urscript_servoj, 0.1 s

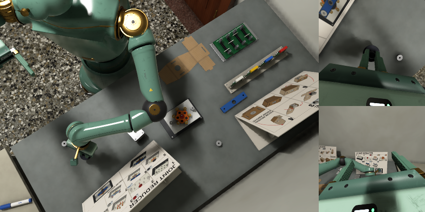R joints 111 44 -49 135 -131 70 20, 440 -32 520, 60 79 -14, 79 -57 22, 110. L joints 90 29 -86 97 -146 91 30, 595 94 77, 33 -8 -94, -22 -97 1, 17. Torso joints 203. Base. Camera 588 420 1241, -22 -4 -98, -18 98 0
servoj([1.9452, 0.7721, -0.8476, 2.3594, -2.2905, 1.2236, 0.3570]) # right
rq_move(0) # right
servoj([1.5792, 0.5016, -1.5074, 1.6863, -2.5529, 1.5967, 0.5198]) # left
rq_move(216) # left
set_torso([0.203])
set_base([0.000, 0.000, 0.0000])

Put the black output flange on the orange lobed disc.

servoj([1.9464, 0.7708, -0.8488, 2.3592, -2.2919, 1.2253, 0.3577]) # right
servoj([1.6300, 0.6404, -1.4896, 1.8470, -2.5078, 1.6424, 0.4823]) # left
rq_move(236) # left
